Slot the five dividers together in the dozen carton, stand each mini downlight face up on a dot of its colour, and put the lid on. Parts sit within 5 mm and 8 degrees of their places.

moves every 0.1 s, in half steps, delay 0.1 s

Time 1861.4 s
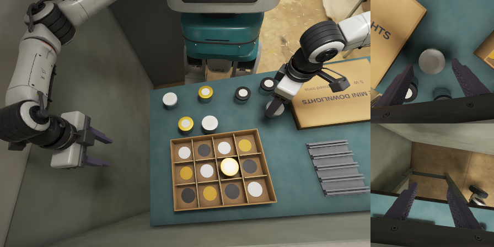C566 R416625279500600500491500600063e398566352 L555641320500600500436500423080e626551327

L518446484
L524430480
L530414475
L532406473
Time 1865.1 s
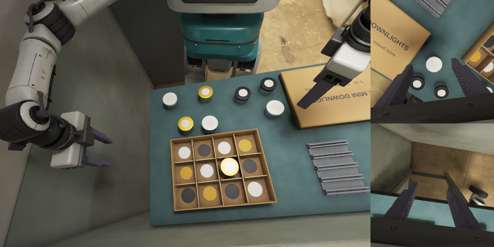C566 R416625279500600500491500600063e398566352 L566608311500600500436500423080e635547340

hold
L500500500
hold
L498502500
L494516504
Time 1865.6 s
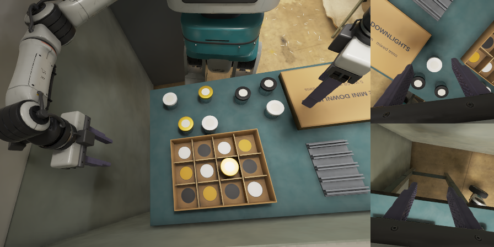C566 R416625279500600500491500600063e398566352 L566606310500600500436500423080e635546340

L488532512
L478552518
L470570525e488502480
L466584529e484502474
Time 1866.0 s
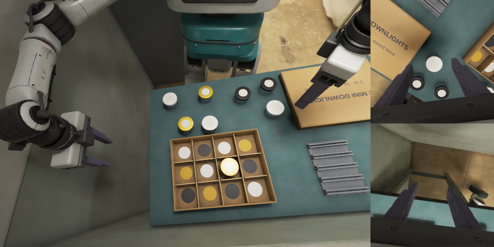C566 R416625279500600500491500600063e398566351 L564613313500600500436500423080e634547338

L464592529e475506464
L470586525e477512464
L478574518e479516468
L488556510e486514478
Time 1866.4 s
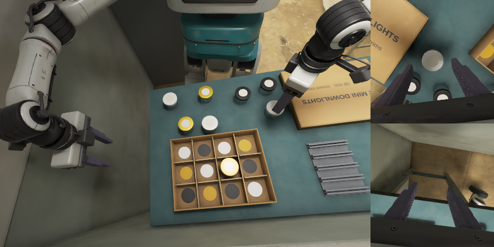C566 R416625279500600500491500600063e398566351 L557632318501600500436501423080e629548331

L494538504
L498518500
L500506500
hold
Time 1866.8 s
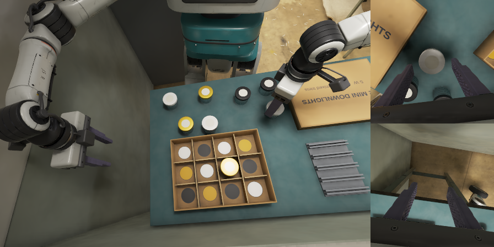C566 R416625279500600500491500600063e398566351 L555641320500600500436500423080e626551327

hold
L504484496
L510466490
L518446486
